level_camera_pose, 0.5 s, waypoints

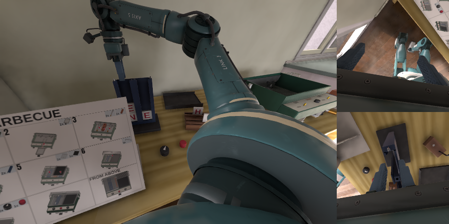R -190 154 464, 0 100 0, -21 0 98, 25. L -399 83 -128, -1 100 0, 64 1 77, 110. Base. Head -50 36. Camera 1192, 0 59 81, 100 0 0
R452539366500600500479500598025 L400521218499600500564501577110 B500500500 E500500

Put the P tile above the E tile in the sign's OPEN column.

R456531364500600500480500598025
